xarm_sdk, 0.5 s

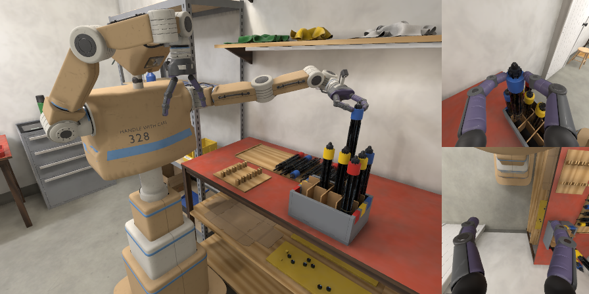R 282 34 1269, 0 0 -100, 0 100 0, 126, tips 0 -74 146, 0 74 147. L 633 488 1231, 77 -58 -27, -60 -80 0, 25, tips 0 21 145, 0 -21 146. Base. Camera 933 -395 1447, -69 61 -39, 67 74 -4
right.set_servo_cartesian([282.3, 33.7, 1268.8, -179.9, -0.2, 180.0])
right.set_gripper_position(850)
right.move_thumb(0.0, -74.4, 146.1)
right.move_index(0.0, 73.6, 146.7)
left.set_servo_cartesian([633.2, 488.2, 1231.0, 179.7, -74.1, -36.7])
left.set_gripper_position(171)
left.move_thumb(0.0, 20.7, 145.3)
left.move_index(0.0, -21.2, 145.9)
base.move(0.0, 0.0, 0.0)

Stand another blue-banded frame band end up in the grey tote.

right.set_servo_cartesian([282.6, 33.5, 1268.7, -179.9, -0.2, 180.0])
left.set_servo_cartesian([638.9, 481.6, 1153.2, 180.6, -73.4, -37.7])
left.set_gripper_position(72)
left.move_thumb(0.0, -4.9, 133.5)
left.move_index(0.0, 16.4, 126.1)
